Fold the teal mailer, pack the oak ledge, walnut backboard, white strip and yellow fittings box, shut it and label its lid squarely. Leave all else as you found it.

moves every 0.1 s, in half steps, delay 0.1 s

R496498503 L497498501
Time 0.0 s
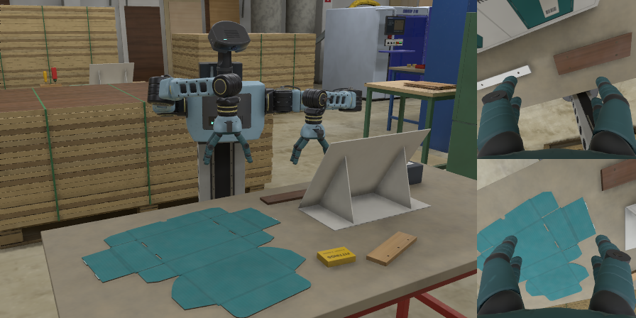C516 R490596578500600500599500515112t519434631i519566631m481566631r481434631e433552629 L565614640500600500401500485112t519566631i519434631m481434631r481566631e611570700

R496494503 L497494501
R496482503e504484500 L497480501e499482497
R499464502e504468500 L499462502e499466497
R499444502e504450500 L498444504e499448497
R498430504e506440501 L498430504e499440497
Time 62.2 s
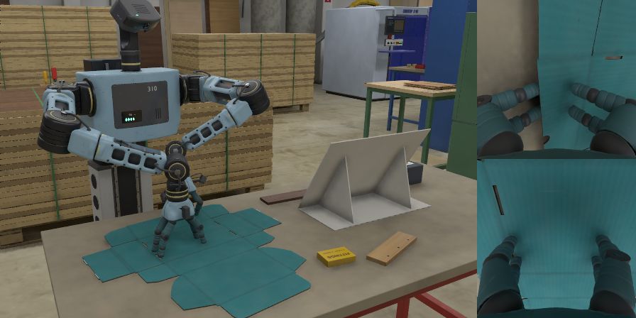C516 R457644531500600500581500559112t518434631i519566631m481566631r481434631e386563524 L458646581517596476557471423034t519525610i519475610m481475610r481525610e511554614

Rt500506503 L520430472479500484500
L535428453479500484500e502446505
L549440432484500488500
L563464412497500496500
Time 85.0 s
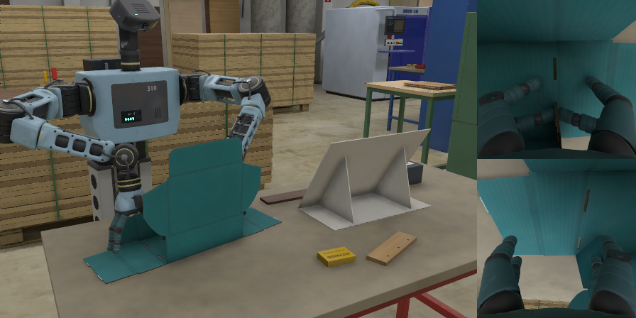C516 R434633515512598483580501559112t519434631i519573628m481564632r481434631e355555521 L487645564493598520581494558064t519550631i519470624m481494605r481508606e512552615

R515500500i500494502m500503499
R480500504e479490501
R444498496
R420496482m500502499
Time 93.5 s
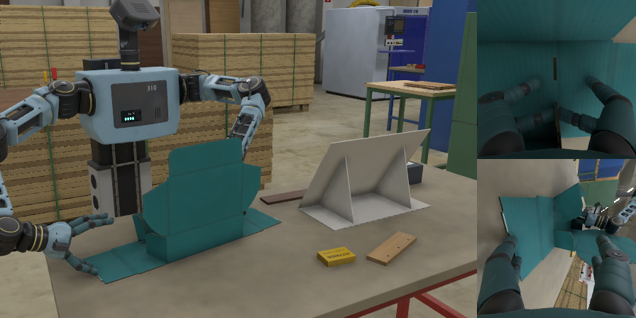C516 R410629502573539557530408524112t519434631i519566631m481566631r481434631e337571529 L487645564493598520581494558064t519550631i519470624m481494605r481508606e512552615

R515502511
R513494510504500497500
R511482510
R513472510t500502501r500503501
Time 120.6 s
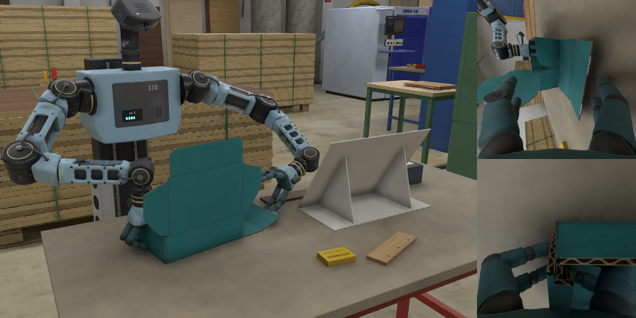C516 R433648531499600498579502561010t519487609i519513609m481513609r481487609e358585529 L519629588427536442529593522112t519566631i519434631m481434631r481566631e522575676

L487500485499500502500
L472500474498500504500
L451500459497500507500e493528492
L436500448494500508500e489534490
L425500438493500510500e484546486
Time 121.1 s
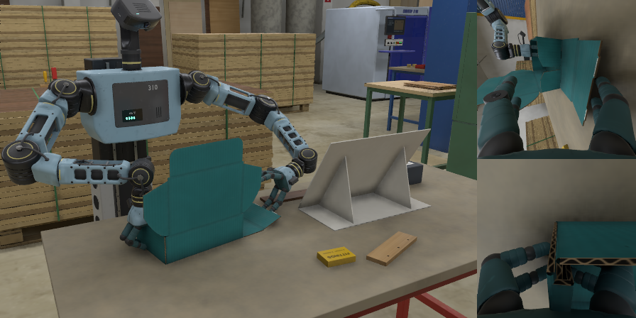C516 R433648531499600498579502561010t519487609i519513609m481513609r481487609e358585529 L515629584426534442526594521112t519566631i519434631m481434631r481566631e521578675

L422496435491500509500e484544482
L427480439492500512500e483542485
L436462448489500515500e483536490
L448446456484500519500e480536495
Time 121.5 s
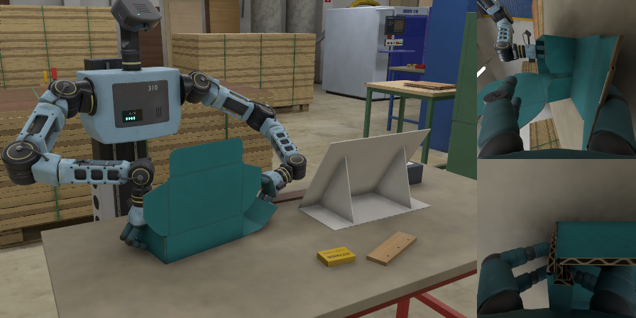C516 R433648531499600498579502561010t519487609i519513609m481513609r481487609e358585529 L503627575424527441521596516112t519567631i519434631m481434631r481567631e519584672

L456440462482500525500e476540495
L459452465482500525500e471548491
L461468466483500523500t500498501e467552485
L465486471487500518500t500497501r500497502e470546484
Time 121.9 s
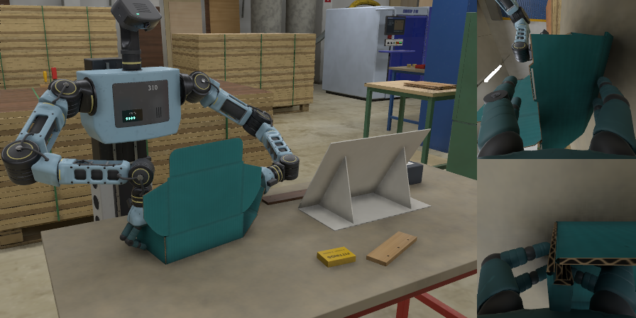C516 R433648531499600498579502561010t519487609i519513609m481513609r481487609e358585529 L497619570422514440511599509112t519568631i519434631m481434631r481568630e516589672

L472496476e475536486
L482502483495500506500
hold
hold
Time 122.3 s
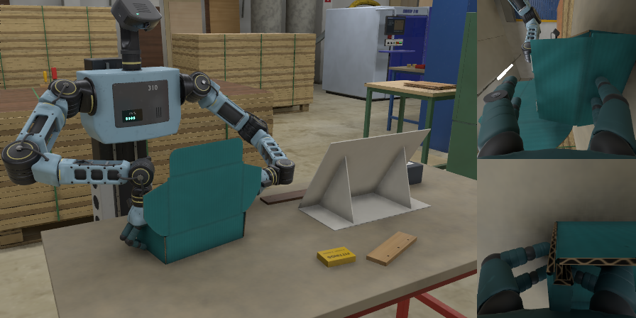C516 R433648531499600498579502561010t519487609i519513609m481513609r481487609e358585529 L492617566421505439504600503112t519565631i519434631m481434631r481566632e512595669

Lr500499500
hold
Lr500500499
Rm500497497 L499510493502500501500t500489500i500512500m500513501r500489499
L496524489504498497500
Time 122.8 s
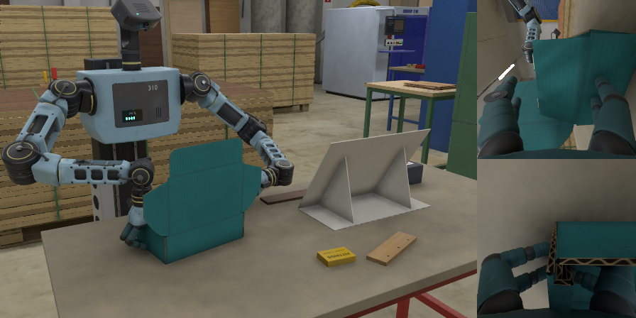C516 R433648531499600498579502561010t519487609i519513609m481513609r481487609e358585529 L492617566421504439503600502111t519563632i519436632m481436631r481564631e512596669

L497534488504498495500t500489499m500512500r500489499
Rm500497498 L494538489505500494500t500489499i500509499m500510499r500489499
L493532490510500489500t500489498i500510499m500510499r500488498
L492522489515500483500t500488491i500511498m500511495r500487493
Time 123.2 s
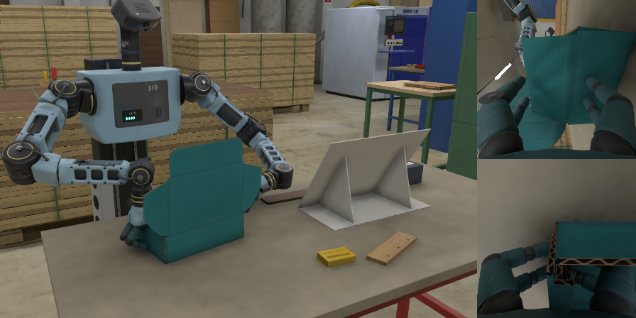C516 R433648531499600498579502561010t519487609i519513609m481513609r481487609e358585529 L491622565421508439507600505081t519547630i519449631m481451631r481549630e511597667

L490512489518500475500t500484485i500511491m500512488r500485487
L490506489522500473500t500484483i500515485m500517482r500483483
L488502488523500469500t500494493i500516483m500514485
L490500489527500466500t500496494i500510489m500505493r500495494
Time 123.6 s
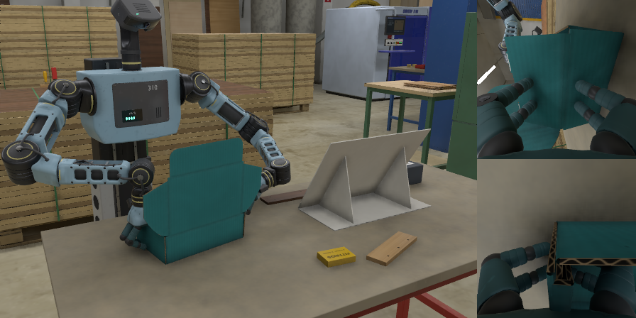C516 R433648531499600498579502561010t519487609i519513609m481513609r481487609e358585529 L490624564423523440518597514051t519530615i519463622m481466619r481533618e513594668

L488498488529500463500t500498498i500506494m500504496r500497497
L488498488532500460500t500497499i500502500m500503499r500497499e533450487
Rm500496498 L487500485532500460500t500493497i500510497m500513494r500488494e531452477
L485502484533500458500t500490495i500515494m500516492r500484492
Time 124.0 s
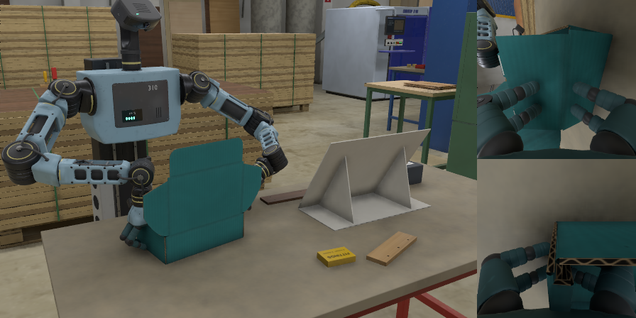C516 R433648531499600498579502561010t519487609i519513609m481513609r481487609e358585529 L488624562432550447540586531038t519527613i519472614m481474613r481526612e519586666

L485506484533500458500t500493496i500512495m500511494r500489494
L484508486533500458500t500505501i500494500m500493502r500508502
L487510485533500458500t500508503i500488503r500512505
L487514485534500456500t500507503i500485504m500489504
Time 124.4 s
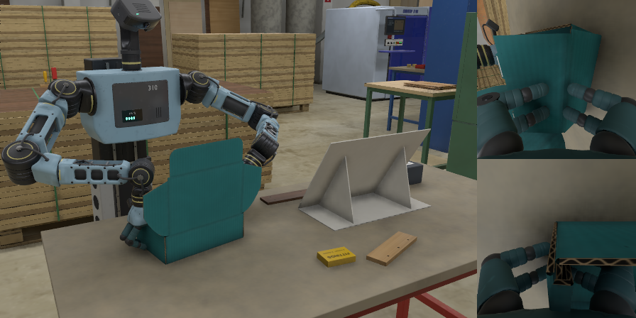C516 R433648531499600498579502561010t519487609i519513609m481513609r481487609e358585529 L486626561445573458557569545031t519525611i519478610m481479610r481523610e522581659

L489516486534500456500i500488503m500492503
L488520488534500456500i500491502m500494502
L492522489534500456500i500492502m500495502
L493526492533500458500
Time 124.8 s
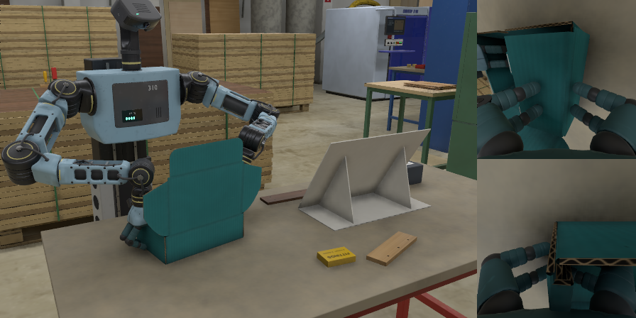C516 R433648531499600498579502561010t519487609i519513609m481513609r481487609e358585529 L485628560462588471569548554039t519528612i519472612m481472612r481528612e522579652

L494526493533500458500
L494524493533500458500
L496518494528500464500
Li500495500
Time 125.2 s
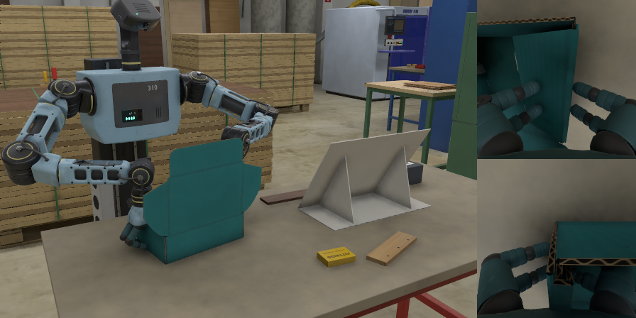C516 R433648531499600498579502561010t519487609i519513609m481513609r481487609e358585529 L485632560486598489578518560041t519528612i519471613m481471613r481528612e519577637

Li500495499
Li500496499m500498500
hold
Li500496499
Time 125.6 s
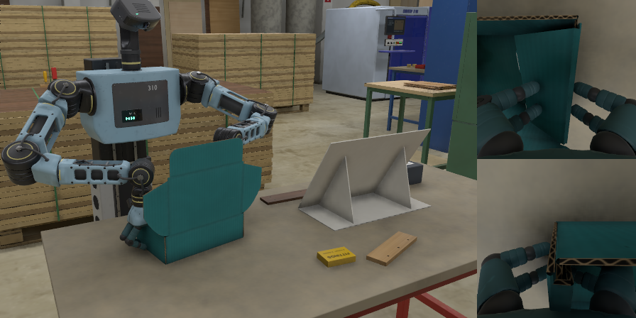C516 R433648531499600498579502561010t519487609i519513609m481513609r481487609e358585529 L485632560491599492578512561041t519528612i519471613m481471613r481528612e518576635

L498508499503500499500
L500522500505500494500m500499500
L499540502510500489500i500497499
L501550503512500488500i500497499
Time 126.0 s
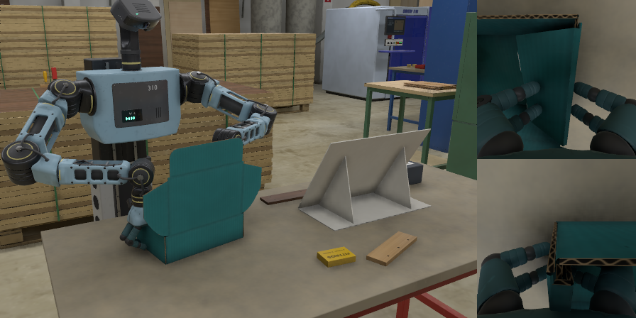C516 R433648531499600498579502561010t519487609i519513609m481513609r481487609e358585529 L485634560492599493578510561040t519528612i519472613m481472613r481528612e518576634

L505552504512500488500i500496499m500499500
L510548507i500496499m500499499
L512544508
L512536508
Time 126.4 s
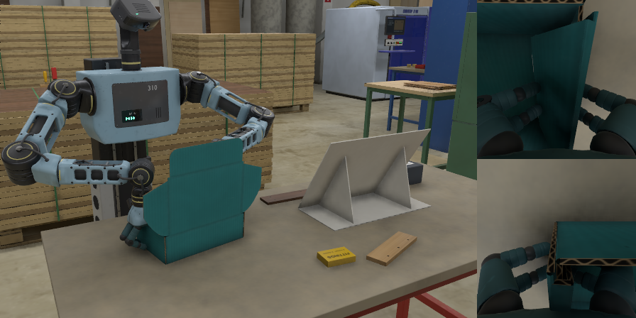C516 R433648531499600498579502561010t519487609i519513609m481513609r481487609e358585529 L487642562498600499579502562039t519528612i519473611m481472612r481528612e516579632

L512528508
L507518503i500495500
hold
hold
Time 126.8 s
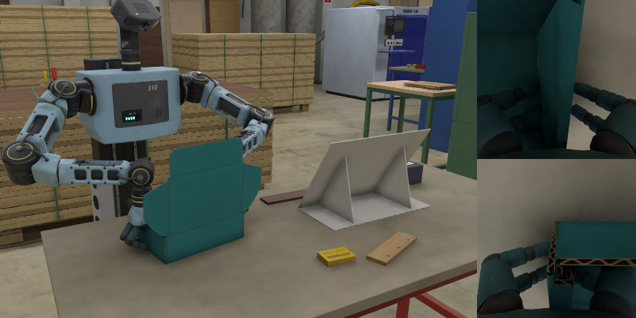C516 R433648531499600498579502561010t519487609i519513609m481513609r481487609e358585529 L488646563498600499579502562039t519528612i519473611m481473612r481528612e516580633

hold
L501502498
Rm500497498 Li500494501
L503502499t500491497i500499500m500499500r500491497
L508500502496500503500m500499500
L510500502t500492497m500501500r500491497
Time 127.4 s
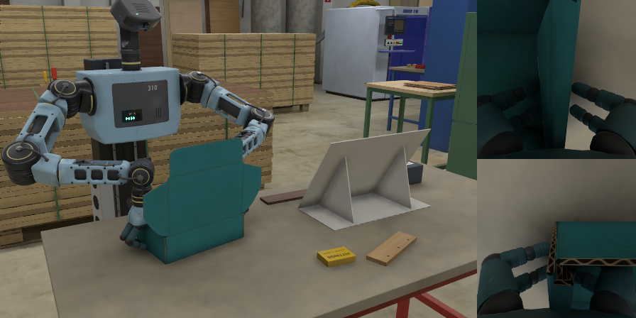C516 R433648531499600498579502561010t519487609i519513609m481513609r481487609e358585529 L488646563498600499579502562033t519522610i519472612m481472612r481523611e516580634

Lt500494499m500501500r500493499
L503500499499500502500t500495500m500501500r500494500
Lt500495500m500501500r500495500
Lt500500499i500503499m500504499r500498498
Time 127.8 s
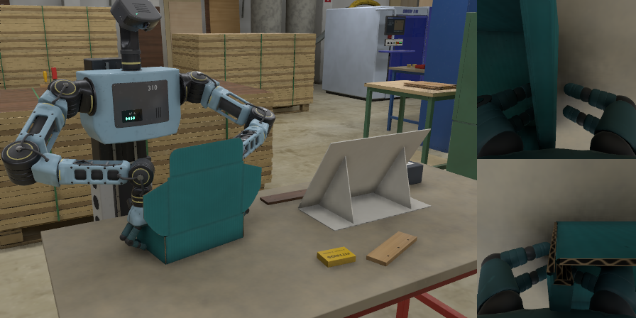C516 R433648531499600498579502561010t519487609i519513609m481513609r481487609e358585529 L489645563497600497579504562027t519515609i519472612m481472612r481515610e517580635

Lt500497497i500510496m500511496r500494495
Lt500494494i500517491m500518491r500489491
Lt500491493i500520488m500520488r500487489
Lt500494496i500514492m500514491r500491493
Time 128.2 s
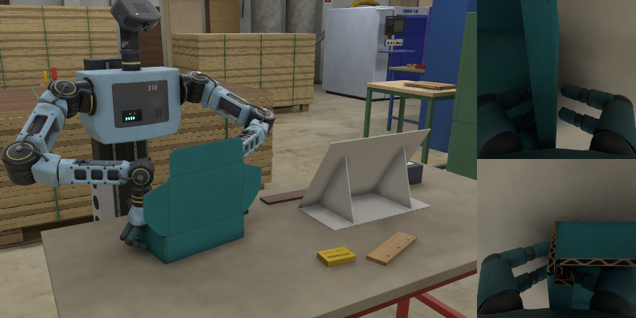C516 R433648531499600498579502561010t519487609i519513609m481513609r481487609e358585529 L489645563497600497579504562014t519511605i519481608m481481609r481508604e517580635

Rm500496498 Lt500492497i500509493m500509492r500491497
L503504499t500496500i500503497m500504496r500494501
L503508499t500499502i500499500m500499499r500499504e501496498
L501514498503502499500t500503504i500495502m500495501r500503506
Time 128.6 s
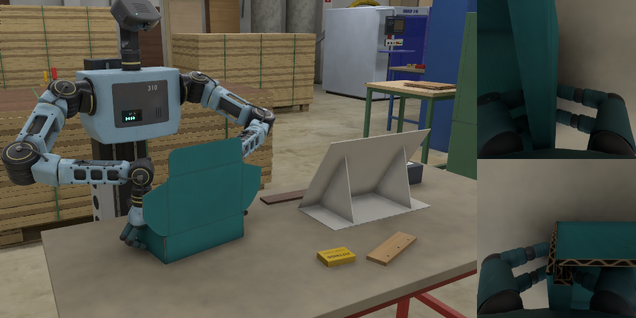C516 R433648531499600498579502561010t519487609i519513609m481513609r481487609e358585529 L489646564497600497578504562006t519506606i519484607m481483608r481505603e517580635

L499516497504502495500t500504503i500495501m500495501r500504504
L499518497505502494500i500496501
L500516496506500492500r500503502
L499516497t500504501i500509501m500509501r500505502
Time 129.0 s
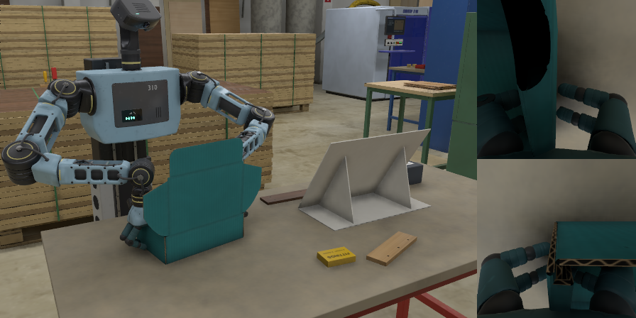C516 R433648531499600498579502561010t519487609i519513609m481513609r481487609e358585529 L489647564499600499579502561014t519510608i519479608m481479608r481508607e517580634

Li500511501m500512501
Li500512501m500512501
Li500509500m500509499
Ri500496498 Lm500508498
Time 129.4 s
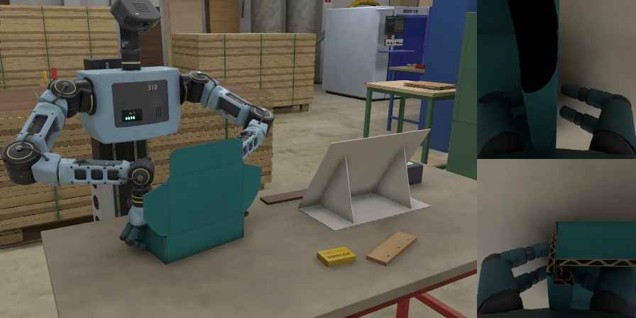C516 R433648531499600498579502561010t519487609i519513609m481513609r481487609e358585529 L489647563499600499579501561011t519513609i519486611m481486611r481513609e516580634

Li500507498
L502502496500500500500i500507497m500507497
Lm500507496
Li500506496
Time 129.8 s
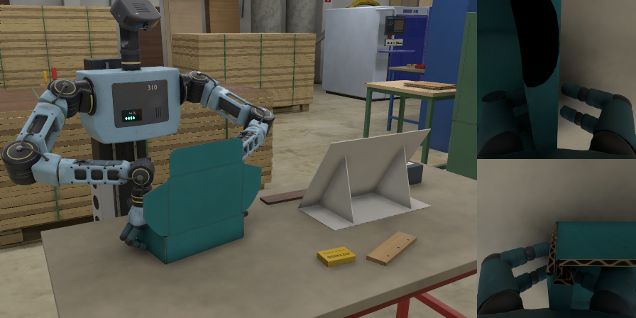C516 R433648531499600498579502561010t519487609i519513609m481513609r481487609e358585529 L489647563498600498579503561010t519513609i519487611m481487611r481513609e517580634

Lm500506495
hold
L503504499504500495500i500505495
L503506499508500493500m500505494
L504510500511500490500i500505495
L504514500511498490500i500505495
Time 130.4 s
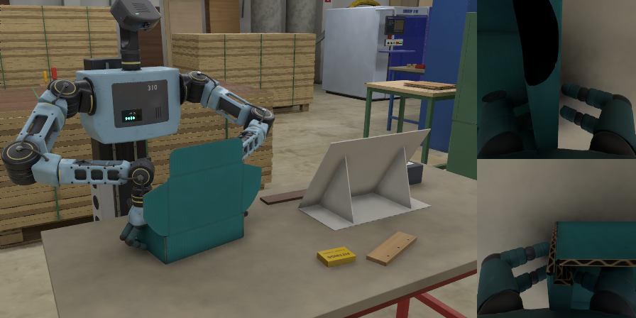C516 R433648531499600498579502561010t519487609i519513609m481513609r481487609e358585529 L489647563499600498579502561010t519513609i519487611m481487611r481513609e517580634

L503516499510498489500i500505494m500506494
hold
L503516499508500493500m500507494
Li500507494
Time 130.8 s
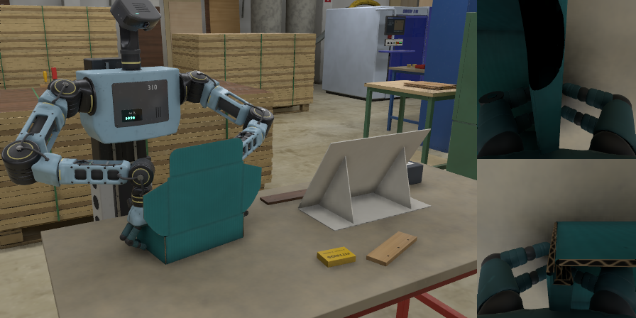C516 R433648531499600498579502561010t519487609i519513609m481513609r481487609e358585529 L489647564502600501579498561012t519513609i519485610m481485610r481513609e516580632

Lm500508493
hold
Li500508494
L501520498m500509493
Rm500497497 L501524498
L501528498
L501530498i500509493
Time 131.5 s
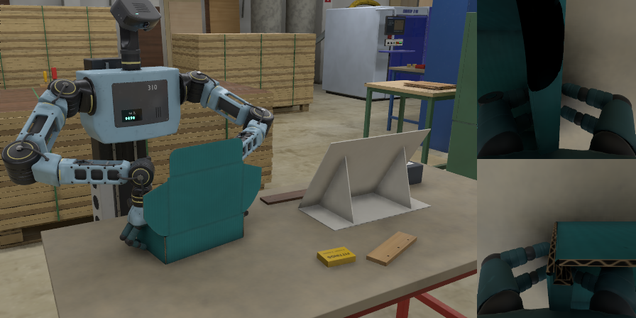C516 R433648531499600498579502561010t519487609i519513609m481513609r481487609e358585529 L489647563502600501579498561011t519513609i519486610m481486610r481513609e516580632

Lm500510493
hold
R496530498 L503530499
Li500509493m500510492
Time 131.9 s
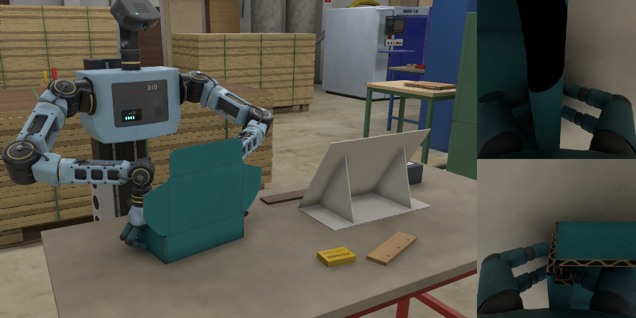C516 R433648531499600498579502561010t519487609i519513609m481513609r481487609e358585529 L489648563501600500579499561011t519513609i519486609m481486609r481513609e516580632

hold
Rm500496498
hold
Li500509493
L503524499
L504508500505498498500i500510493
L504494502503498499500
R495530497 L504492502m500510492
R495530497 L504496500504500497500
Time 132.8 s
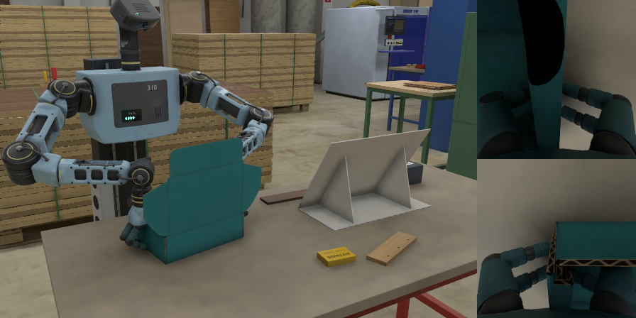C516 R433648531499600498579502561010t519487609i519513609m481513609r481487609e358585529 L489647563500600500579500562010t519513609i519487609m481487609r481513609e516580633

L506504501m500510492
R495528497 L506512501504500495500
L505516503505500494500
L505518503508500493500
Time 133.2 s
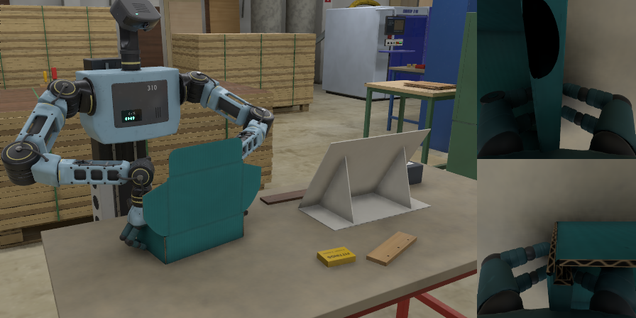C516 R433648531499600498579502561010t519487609i519513609m481513609r481487609e358585529 L489647563500600501579499561010t519513609i519487609m481487609r481513609e516580633

L507520503509500491500
L507524503510498489500
hold
hold
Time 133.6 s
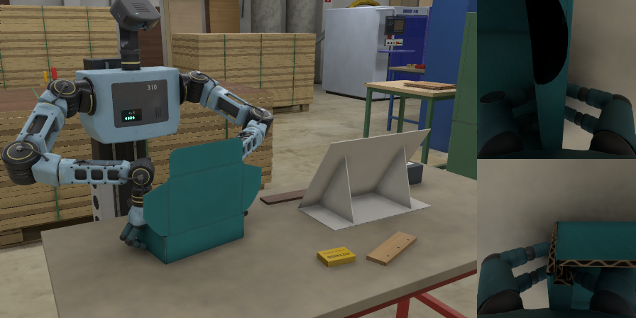C516 R433648531499600498579502561010t519487609i519513609m481513609r481487609e358585529 L489647563502600502579497561010t519513609i519487609m481487609r481513609e515580632

Ri500496497 L505522503508500493500
hold
Li500509492
hold
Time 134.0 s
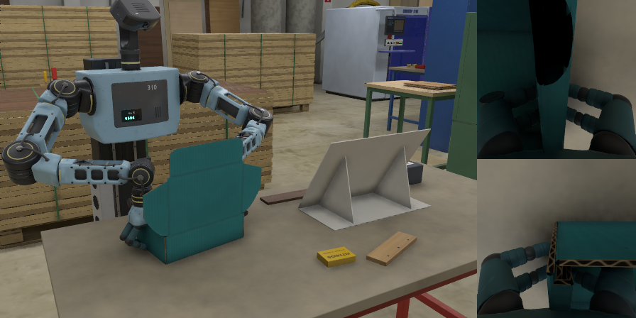C516 R433648531499600498579502561010t519487609i519513609m481513609r481487609e359585529 L489647563503600502579496561010t519513609i519487609m481486609r481513609e515580632

L505526503m500511491
L505528503
L505530503
Li500510493
L505532503
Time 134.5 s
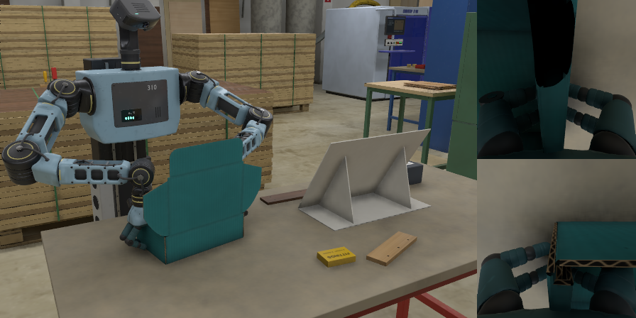C516 R433648531499600498579502561010t519487609i519513609m481513609r481487609e359585529 L489648563503600502579496561010t519513609i519487609m481487609r481513609e515580631

hold
Ri500495498
R496530498
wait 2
R496522498t500505500i500498499m500498499r500505500 L505524503t500495500i500504497m500505497r500495500
R496516498i500499500m500499500 L505518503i500501499m500501499
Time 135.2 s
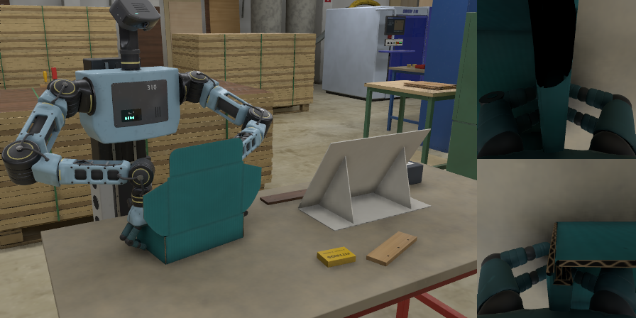C516 R433648531499600498579502561009t519488609i519513609m481513609r481487609e359585529 L489648563503600502579496561010t519513609i519487609m481487609r481512609e515580631

R496510498t500505500i500500499m500500499r500505500 L504512502t500495500i500501500m500501500r500495500
R496504498t500505500m500500499r500505500 L504506502t500495500i500501500m500501500r500495500
Rt500501499i500498499m500498499r500501499 Lt500499499i500502498m500502498r500499499
R497504501t500502498i500494497m500494497r500503497 Lt500499498i500506496m500506496r500497497
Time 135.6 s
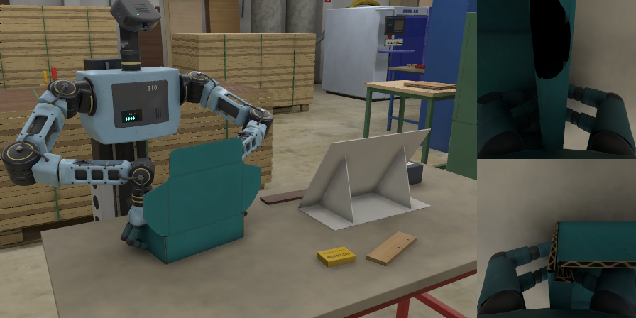C516 R433647531498600498579503561006t519493610i519515610m481515610r481492610e358585529 L490647564505600504579494561006t519507609i519484610m481484610r481507609e515580631

Rt500503496i500489494m500490494r500506494 Lt500497496i500510493m500510493r500494494
R499502502t500505495i500488492m500488492r500508493 L500506500t500495496i500512492m500512492r500493494
R497492501t500505496 L500494500t500496497
R493482501499502502500 L496484498
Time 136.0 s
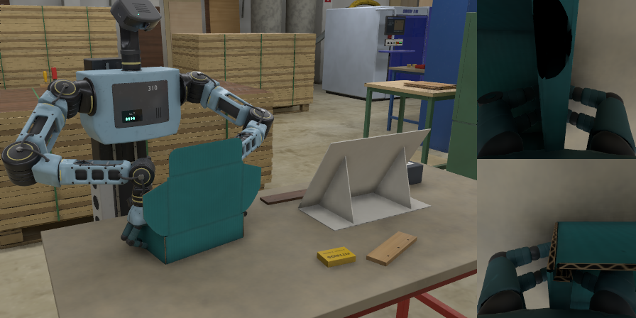C516 R433647531497600498579503561004t519493608i519513610m481513609r481493608e358585529 L490647564505600504579494561004t519506607i519485609m481485610r481506608e515580631

R471478506499506502500 L479482497504504497500
R448480513499510502500 L458484496504508497500
R428486517499512502500 L441492494504512497500
R418492519500514500500 L434498491503514499500
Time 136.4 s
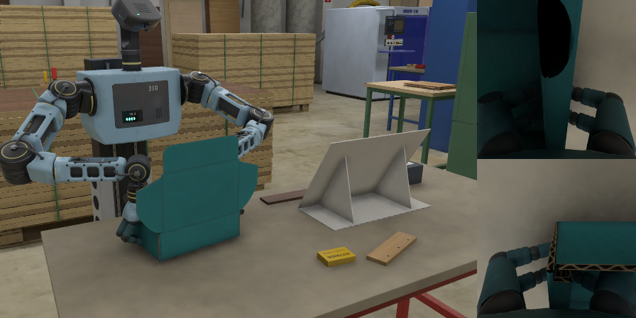C516 R427644532497600498581504558004t519493608i519513609m481513609r481493608e352583529 L485645562505600505581493558004t519506608i519486609m481485609r481506608e514580629

R414496519500514500500 L431502488501514498500
R412498518500516500500 L431504488501514498500i500509494
R412500518499516502500 L428504488500516500500
R416500520499516502500 L430504489500516500500m500508495
